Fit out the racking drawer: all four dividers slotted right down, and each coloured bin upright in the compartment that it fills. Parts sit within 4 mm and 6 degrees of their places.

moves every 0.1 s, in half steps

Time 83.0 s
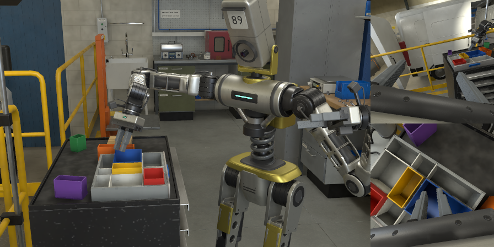C515 R440621603473589463418499557020e454572692 L580574524400507495498541591110e642633561

R434506595504452498500
R434506595504450498500
R434504595502450498500
R438506592502452498500
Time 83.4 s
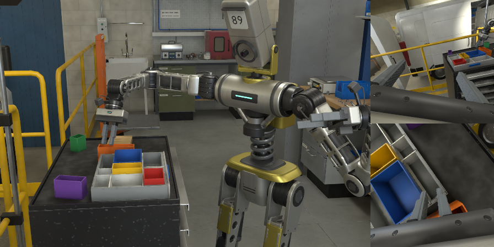C515 R426622623489590458403500525020e462575711 L580574524400507495498541591110e642633561

R442508586502456498500
R451510572502462500500
R464512557502470500500
R479512535502482500500
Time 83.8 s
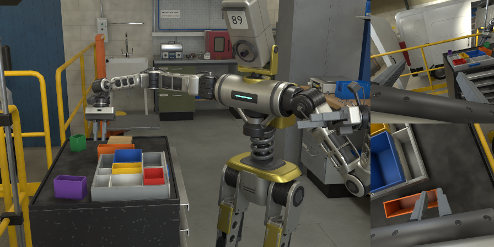C515 R417624638500590457400500501020e465576715 L580574524400507495498541591110e642633561

R487510517502490500500
hold
hold
hold
R500508500
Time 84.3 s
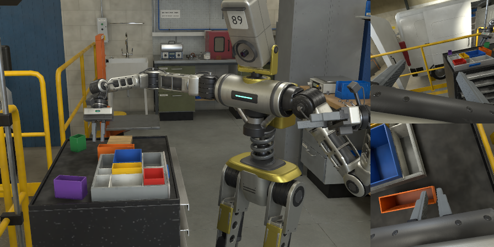C515 R416625639501591458400501498020e465577715 L580574523400507495498541591110e642633561

R500516500
R500526500
R500530500
R500526500
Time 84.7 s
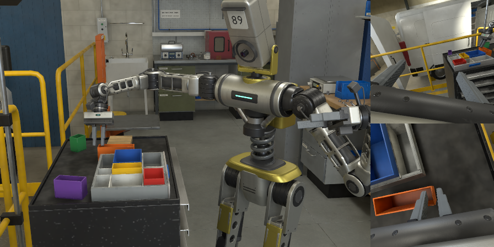C515 R416630639501591458400500498020e465577715 L580574523400507495498541591110e642633561

R500516500
hold
R500502500
R500500500500500500480
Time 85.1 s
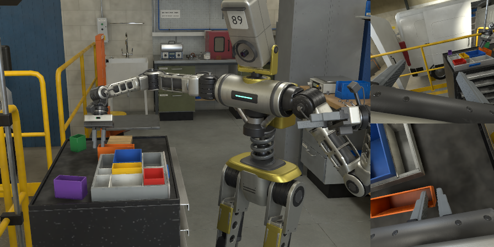C515 R416632639501591458400500498020e465577715 L580574523400507495498541591110e642633561

hold
hold
hold
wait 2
R500490500
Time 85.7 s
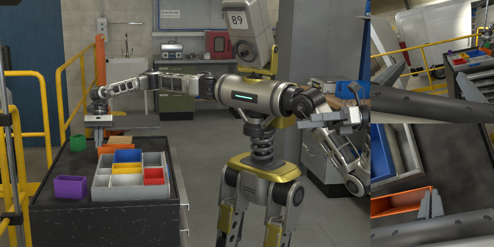C515 R416632639501591458400500498002e465577715 L580574523400507495498541591110e642633561

R500478500
R500458500
R500440500500502500500
R500430498500506500500
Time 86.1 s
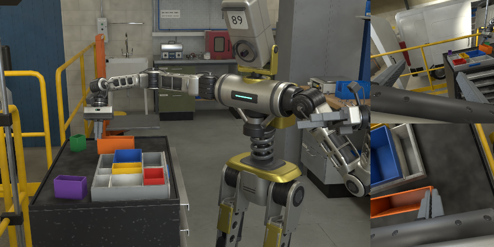C515 R416622639500591458400500499002e465577715 L580574523400507495498541591110e642633561

R502430494500514500500
R506444488500526500500
R511462482500538500500
R513480481500548500500
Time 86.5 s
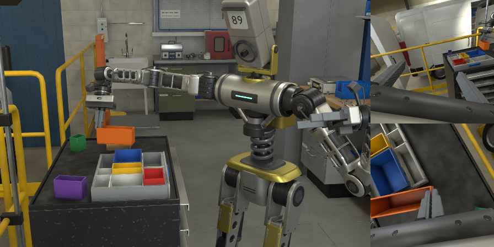C515 R417611636491591459402500521002e465575715 L580574523400507495498541591110e642633561

R513492479500556500500
R513498477500560500500
R515500477500562498500e494492490
R515500477498564498500e491488482
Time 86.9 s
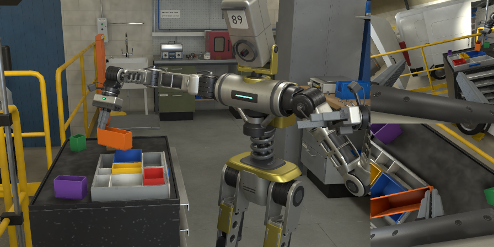C515 R420611632474591467421500561002e465575714 L580574523400507495498541591110e641633561

R515500479498564500500e485488473
R517500479500562500500
R519500481500562498500
R517504481500560498500
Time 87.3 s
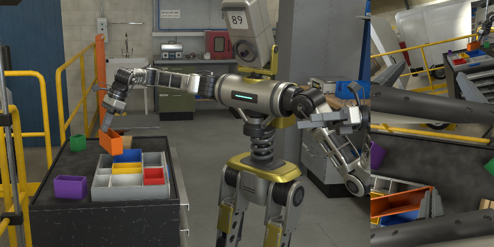C515 R424611627462591482457500590002e461572708 L580574523400507495498541591110e642633561

R517506483500558500500
R515508487500548500500
R512508489498536500500
R506508494498522500500
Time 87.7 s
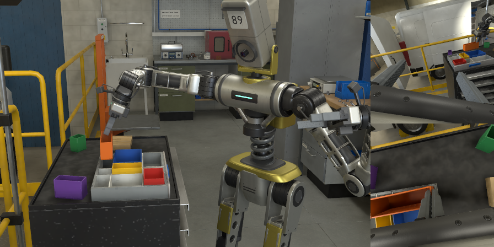C515 R427613624458591494487500599002e457571699 L580574523400507495498541591110e642633561

R504508498500512498500
R502506500
hold
hold
hold
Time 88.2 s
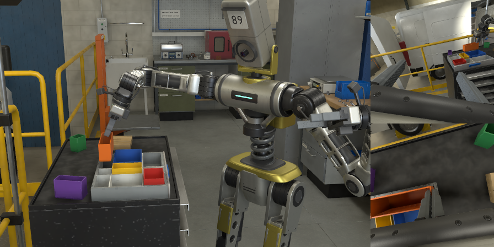C515 R427614624459591496490500600002e456571698 L580574523400507495498541591110e642633561

R500506500498500502500
R500512500
R500524500
R498530500
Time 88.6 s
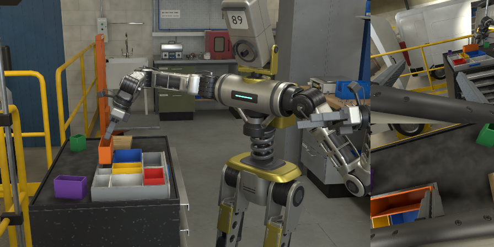C515 R427618624458591496490500600002e456572698 L580574523400507495498541591110e642633561

R500534500
R500532500
R500536500
R500538500e500504498
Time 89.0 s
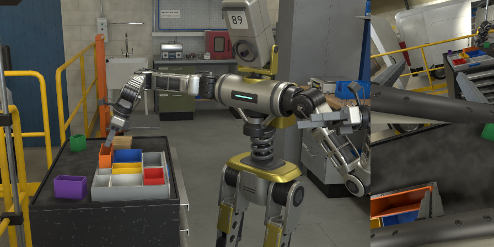C515 R427625624458591496490500600002e456574698 L580574523400507495498541591110e642633561

R500536500498500500500e500502498
R502528500
R502520500
R500510500
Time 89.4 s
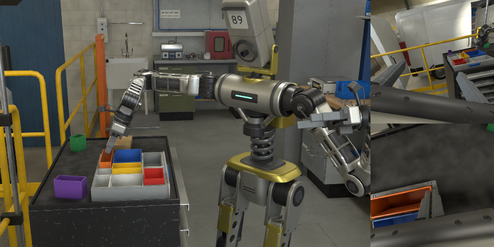C515 R427631624458591495490501600002e456575698 L580574524400507495498541591110e641633561

hold
R500500500
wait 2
R500500500500500500518
hold
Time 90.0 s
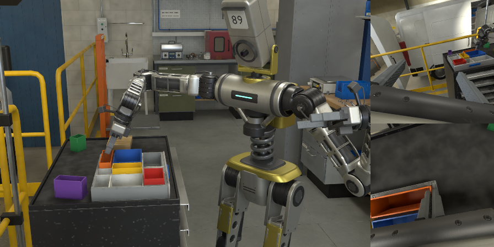C515 R427631624458591495490501600016e456575698 L580574523400507495498541591110e642633561

hold
hold
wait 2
R500490500
R500480502
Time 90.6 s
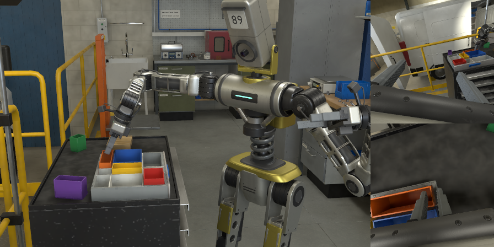C515 R427630624458591495490501600020e456575698 L580574523400507495498541591110e641633561

R496466504500502500500
R488458509500504500500
R473458525502510502500
R458464540502516502500
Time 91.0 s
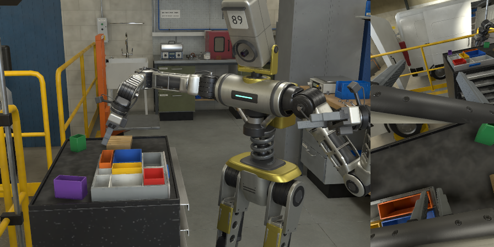C515 R423621628457590498496500600020e457573700 L580574523400507495498541591110e641633561

R444480556500524504500
R431494567500528504500
R425504575502530504500
R421506577502532504500
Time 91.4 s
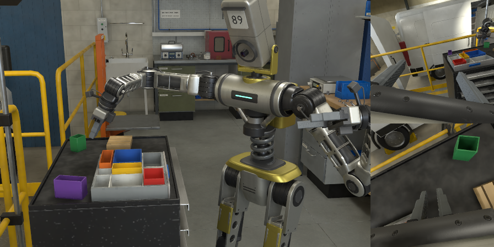C515 R410620640456589506513500599020e459574705 L580574524400507495498541591110e641633561

R421508577502532506500
R423508577502532506500
R427508575502530504500e500498498
R431510569502528504500e496496492
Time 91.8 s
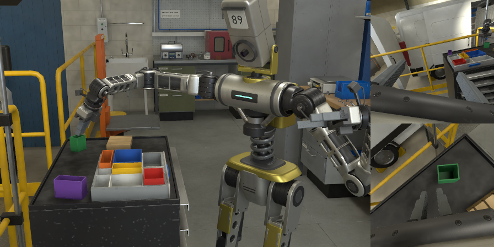C515 R392622659456588519539500592020e460575706 L580574524400507495498541591110e641633561

R442510556502524504500
R456512540500518504500
R475512525500510504500
R487510513
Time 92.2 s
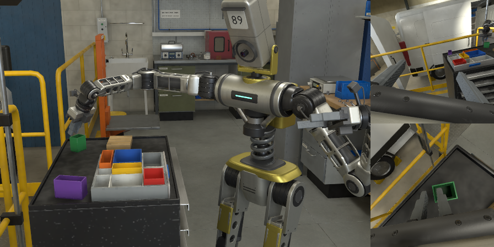C515 R383625667456587524549501587020e459575704 L580574524400507495498541591110e642633561

R496504506502502500500
hold
R500500498
hold
R500502500
